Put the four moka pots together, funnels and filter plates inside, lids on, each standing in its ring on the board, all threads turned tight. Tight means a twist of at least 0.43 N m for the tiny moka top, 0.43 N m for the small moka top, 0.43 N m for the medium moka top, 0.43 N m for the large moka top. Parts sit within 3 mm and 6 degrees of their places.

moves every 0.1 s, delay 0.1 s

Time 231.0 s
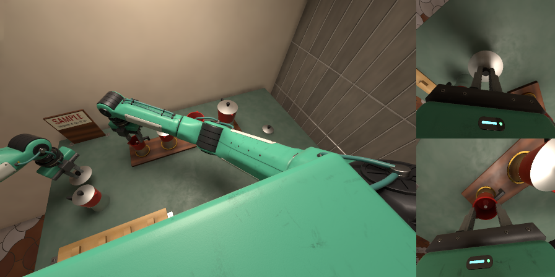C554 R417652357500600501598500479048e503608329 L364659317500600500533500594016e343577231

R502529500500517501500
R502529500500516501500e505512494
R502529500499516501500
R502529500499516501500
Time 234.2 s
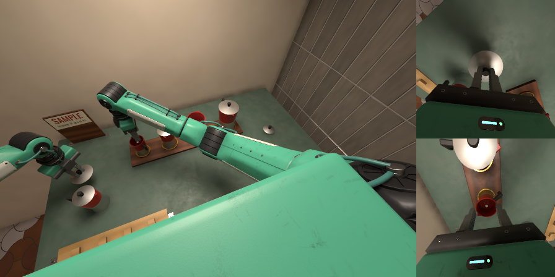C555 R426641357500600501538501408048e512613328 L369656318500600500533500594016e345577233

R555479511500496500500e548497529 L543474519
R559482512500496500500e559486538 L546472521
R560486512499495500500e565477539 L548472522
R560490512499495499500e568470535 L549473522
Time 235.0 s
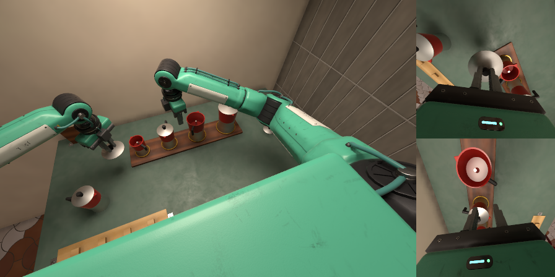C555 R476629367500600501551501414035e568593351 L409635337500600500533500594016e356576264

R561493512499495500500e555488494 L552484524
R561493512499495500500e553490490 L552486524
R560493512500496500500e551488487 L553489524
R560493512500496500500 L553493523
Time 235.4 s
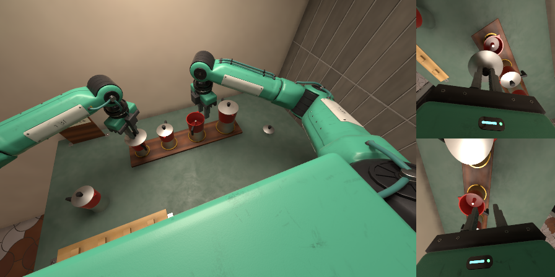C555 R502626373499600500557501418035e593588347 L432629348500600500533500594016e370575283

R560494511499495499500 L553497523
R560497511499495499500 L552499524
R558501512500496500500 L552499524
R557505511500496500500 L552499524
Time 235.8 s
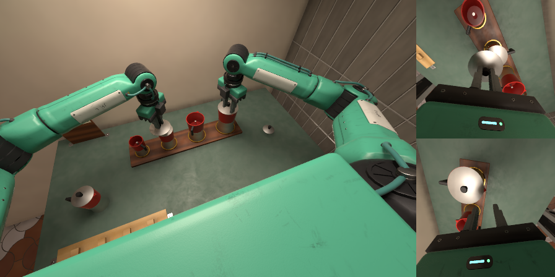C555 R529624379499600500563500422035e614582337 L455628359500600499533501594016e389576298

R554513510500496500500 L551500523
R551522510500496500500 L548501522
R548530510500496499500 L544502520
R544536509500497499500 L538502518
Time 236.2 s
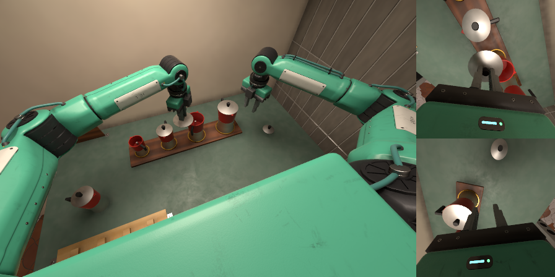C555 R553632384499600500568500426035e627578326 L477628370499600500533501594016e411575309

R541539508500497500500 L528501513
R538539507501497500500 L517500508
R536537506501497500500 L508500503
R533535506
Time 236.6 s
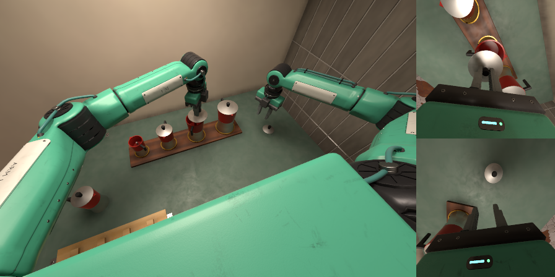C555 R571650387499600500571500430035e633578319 L488629376499600500533500594016e421574311

R529532505500498500500 L499499499
R524528504 L499499499
R517521503501499500500
R510514501
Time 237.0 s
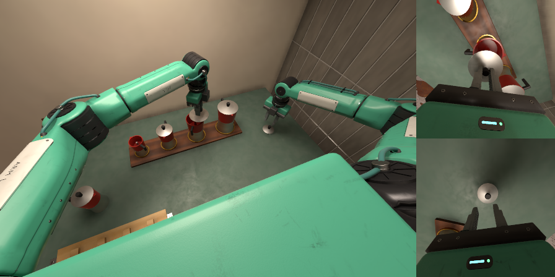C555 R584664390499600499573500432035e634580317 L489629376500600500533500594016e421574311

R504507499
hold
hold
hold
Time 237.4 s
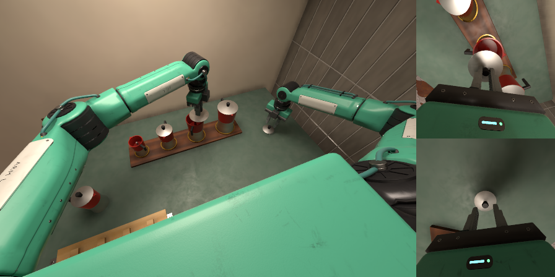C555 R586667390499600500573501432035e634581317 L489629376500600500533500594016e421574311

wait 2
R499499499
R498499498 L498499498
R497498498 L497499497
hold
R499498499500499500500
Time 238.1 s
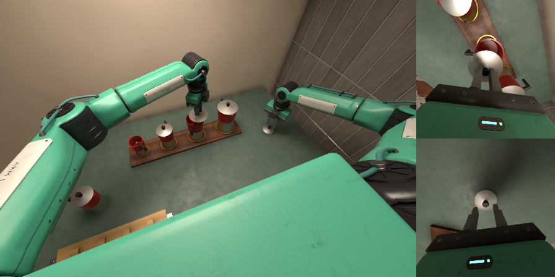C555 R585667390499600500573501432035e634581317 L488629376500600500533500594016e421574311

hold
R500499498
hold
hold
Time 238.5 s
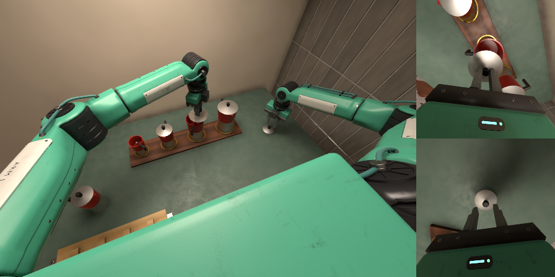C555 R585667390499600500574500433035e634581317 L488629376500600500533500594016e421574311

hold
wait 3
R501503500 L497502500
R502507500 L494506502
R501511499500500499500 L490510505
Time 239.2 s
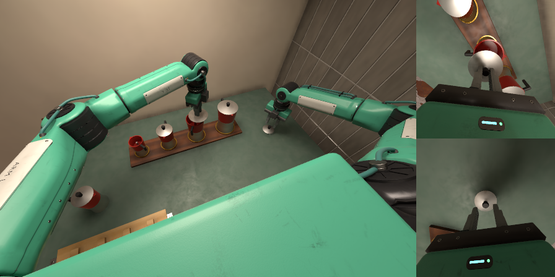C555 R586669391499600500574500433035e633582317 L487631377500600500533500594016e420575311

R500513499 L489512505
R499511499 L492511503
R500507499 L495509501500500500500
L498507499
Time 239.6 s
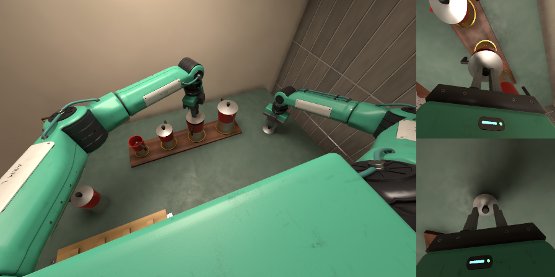C555 R586674391500600500574500433035e632584317 L484636379500600500533500594016e420577310

L499506499
L499505499
R499499499 L499503498
L499501498
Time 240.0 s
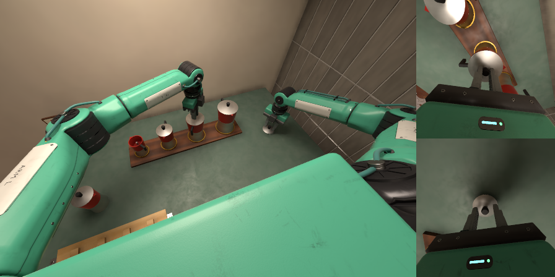C555 R586674391500600500574500433035e632584318 L484639379500600500533500594016e420578310

hold
hold
R499499498500500500472 L499500498499500500512
hold
R500498499
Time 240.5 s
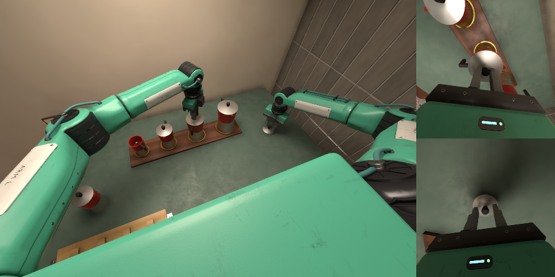C555 R586674391500600500574500433017e632584318 L484639379500600500534500594028e420578310

R500498499
hold
hold
R500496499 L500497499
R500491499 L500494499
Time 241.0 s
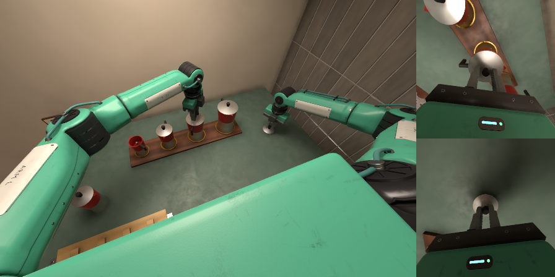C555 R586674391500600500574500433016e632584317 L484639379500600500534501594028e421578310

R498483498 L499489498
R495473497 L498483497
R488464496 L494480494
R479458495e500489505 L488481488
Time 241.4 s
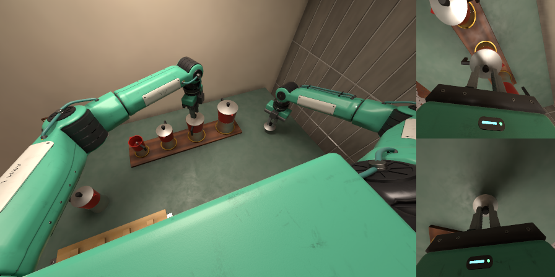C555 R583663390500600500574500433016e634580317 L483632378500600500534500594028e418575310

R471455493 L478486479
R463452491 L468492470
R459452490 L461497464500500500500
R459452490 L457500460
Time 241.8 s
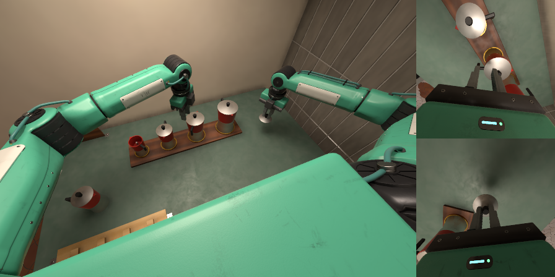C555 R568643387500600500574500433016e632577320 L470629366500600500533500594028e400575304

R459453490 L456502458
R457456489 L456502458
R453463489 L456502459
R449471488e468506528 L456503459
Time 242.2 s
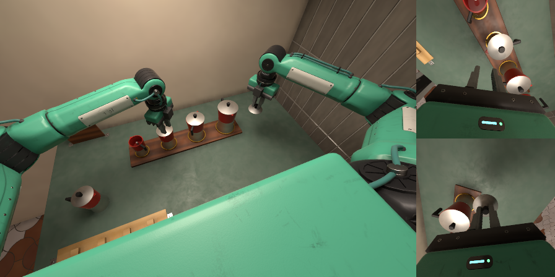C555 R549624383500600500574500433016e624579329 L451630349500600500534500594028e378577291

R445480487 L456503458
R441489487 L456503458500500500500
R439496486 L456503458
R439499486e451507527 L456503458
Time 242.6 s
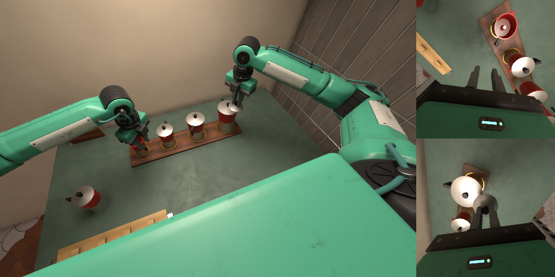C555 R524619378500600499574500433016e606584341 L433631331500600501533499594028e361578271

R439501486501500500500e452498526 L456503458
R439503486e449501522 L456502459
R438504485e447498520 L456502459
R439505486e447495517 L457503458
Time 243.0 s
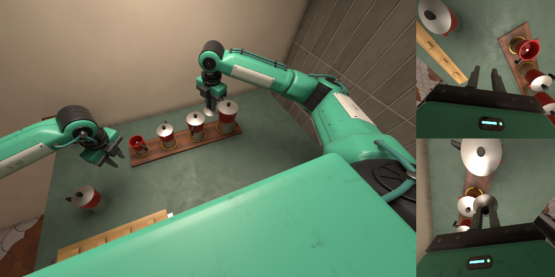C555 R496621372500600500574499433016e585583352 L413632313500600500533500594028e347575247

R440505486e445498513 L457503459
R440506486 L457502459
R440506487 L459502460
R440506486 L461501462500500501500
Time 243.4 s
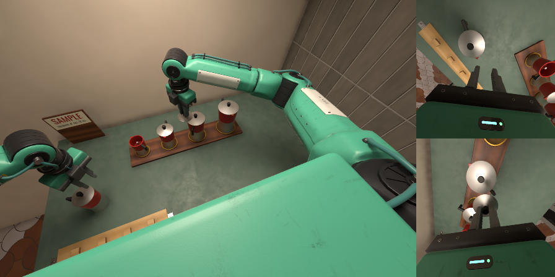C555 R469624367501600500574499433016e560584356 L394634295500600500534500594028e341569219

R441507486 L464501465
R442509487500500501500e442500493 L469501470
R444511488 L477501478
R448514489 L486500486
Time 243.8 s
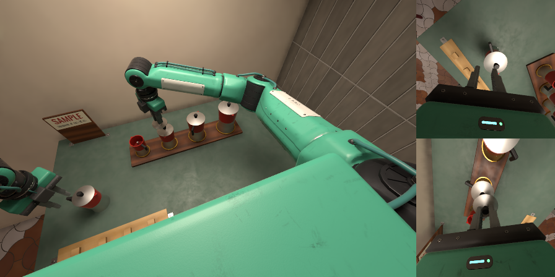C555 R443628362501600500574499432016e534584353 L380635282500600500534500594028e342562199

R454519490 L494499492
R461521492 L499499497
R470519493
R481515495
